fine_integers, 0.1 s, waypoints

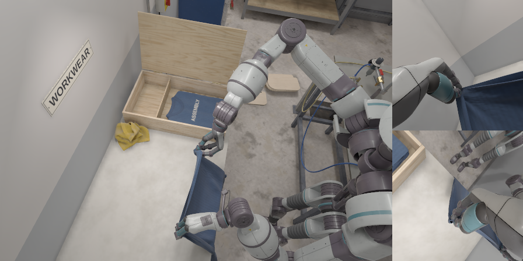R 666 -74 1112, 71 30 -64, -69 16 -70, 0, tips 22 55 151, 37 65 154, 6 66 153. L 668 310 1114, 46 26 -85, -76 -38 -53, 0, tips 21 -55 151, 29 -70 154, 5 -68 153. Base. Camera 642 497 2146, 5 -54 -84, -98 -19 6
66558,-7435,111193,-15919,16450,-3895,0,2230,5542,15075,3678,6544,15374,597,6632,15314,66767,31020,111427,-22414,13742,-3629,0,2127,-5459,15070,2902,-7025,15442,501,-6834,15267,0,0,0

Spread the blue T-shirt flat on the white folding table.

69326,-7328,108787,-15928,16535,-3275,0,2540,8078,13807,2925,4704,14487,697,5712,14846,69623,31138,108939,-22324,15063,-3594,79,2521,-8040,13862,2891,-4864,14441,600,-6076,14879,-70,-3,-1
